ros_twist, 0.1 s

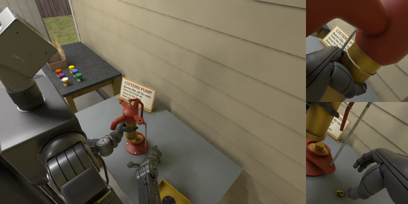R 384 -146 146, 21 29 -93, 84 43 32, 44, tips 12 11 105, 20 68 106, 5 68 105, -9 34 55, -18 33 50. L 410 21 214, 93 -32 -18, -33 -94 -3, 31, tips 11 -18 102, 16 -67 106, 4 -58 105, -10 -64 102, -25 -80 90. Base. Camera 83 -470 893, 51 56 -66, 76 -65 4

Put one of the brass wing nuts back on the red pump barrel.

right_twist: {linear: {x: 0.031, y: -0.023, z: 0.014}, angular: {x: -0.32, y: -0.12, z: 0.83}}
right_gripper: {position: 0.044}
right_thumb: {thumb_x: 0.000, thumb_y: 0.000, thumb_z: 0.000}
right_index: {index_x: 0.000, index_y: 0.000, index_z: 0.000}
right_middle: {middle_x: 0.000, middle_y: 0.000, middle_z: 0.000}
right_ring: {ring_x: 0.000, ring_y: 0.000, ring_z: 0.000}
right_little: {little_x: 0.000, little_y: 0.000, little_z: 0.000}
left_twist: {linear: {x: 0.071, y: -0.006, z: -0.043}, angular: {x: -0.01, y: 0.00, z: 0.09}}
left_gripper: {position: 0.017}
left_thumb: {thumb_x: 0.000, thumb_y: 0.000, thumb_z: 0.000}
left_index: {index_x: 0.000, index_y: 0.000, index_z: 0.000}
left_middle: {middle_x: 0.000, middle_y: 0.000, middle_z: 0.000}
left_ring: {ring_x: 0.000, ring_y: 0.000, ring_z: 0.000}
left_little: {little_x: 0.000, little_y: 0.000, little_z: 0.000}
cmd_vel: {linear: {x: 0.000, y: 0.000}, angular: {z: 0.00}}
